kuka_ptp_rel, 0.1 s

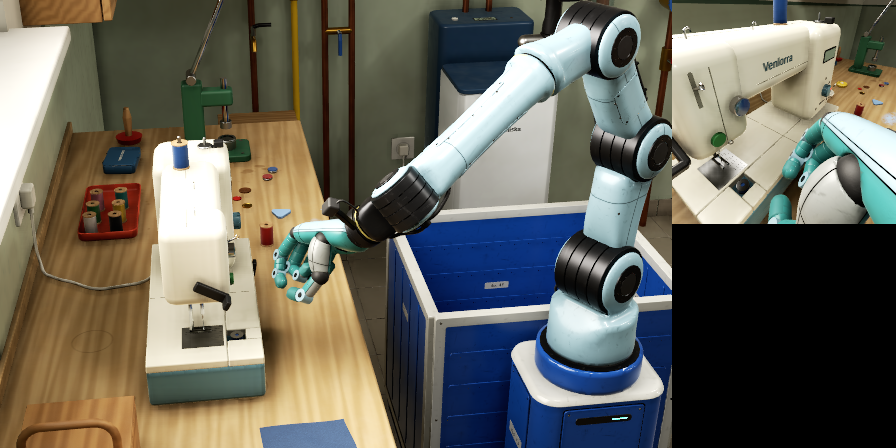R joints 59 -12 34 95 124 -54 -38, 429 -590 145, 18 -50 -85, -94 -35 0, 10, tips 21 36 128, 21 76 130, 8 52 88, -12 48 79, -25 47 71. Camera 1788 -690 952, -89 12 -45, 14 99 -1

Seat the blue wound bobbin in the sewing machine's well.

PTP_REL {A1 0.00, A2 -0.36, A3 -0.17, A4 0.30, A5 0.52, A6 0.10, A7 -0.17}
